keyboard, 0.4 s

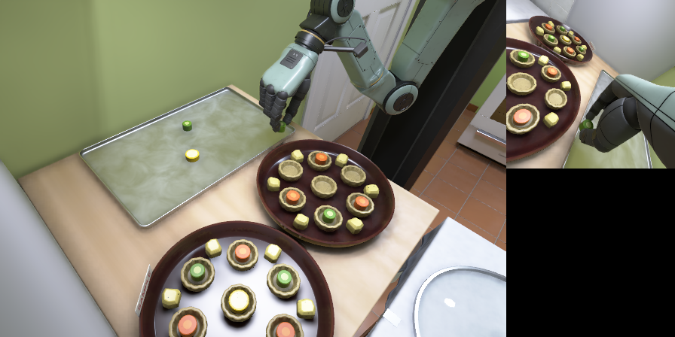R 96 424 572, -3 100 -2, -71 -4 -71, 8, tips 19 36 148, 21 74 150, 8 52 81, -13 49 72. Base. Camera 511, 5 71 70, 100 -7 0

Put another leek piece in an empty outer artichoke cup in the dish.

> d80 r3 s48 q14 x8
